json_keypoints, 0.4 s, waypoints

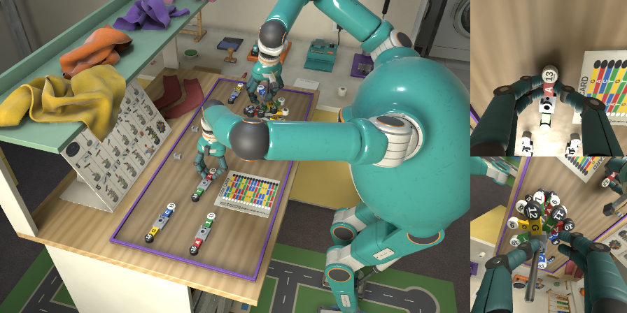R 426 1 236, 12 -20 -97, 82 57 -2, 28, tips 0 -22 144, 12 23 147, -12 22 147. L 546 173 25, 6 8 -100, -100 8 -5, 12, tips 0 15 145, 12 -14 146, -12 -14 146. Base. Camera 185 1049 930, 23 -72 -66, -95 -30 0
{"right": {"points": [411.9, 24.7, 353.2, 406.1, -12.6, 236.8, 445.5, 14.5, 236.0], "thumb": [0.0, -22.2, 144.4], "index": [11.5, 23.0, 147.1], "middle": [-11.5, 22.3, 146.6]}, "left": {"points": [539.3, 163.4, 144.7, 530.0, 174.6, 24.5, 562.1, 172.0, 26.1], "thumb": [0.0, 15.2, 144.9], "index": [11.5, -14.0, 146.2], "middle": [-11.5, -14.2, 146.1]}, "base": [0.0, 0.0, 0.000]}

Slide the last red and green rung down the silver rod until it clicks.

{"right": {"points": [437.3, 36.4, 376.0, 427.1, 1.5, 258.9, 471.9, 24.1, 259.0], "thumb": [0.0, -23.8, 146.1], "index": [11.5, 23.1, 147.1], "middle": [-11.5, 23.2, 146.5]}, "left": {"points": [540.9, 163.7, 146.9, 537.6, 174.4, 27.0, 557.5, 172.7, 28.0], "thumb": [0.0, -7.4, 133.6], "index": [11.5, 2.7, 139.0], "middle": [-11.5, 3.0, 138.5]}, "base": [-0.1, 0.0, 0.000]}
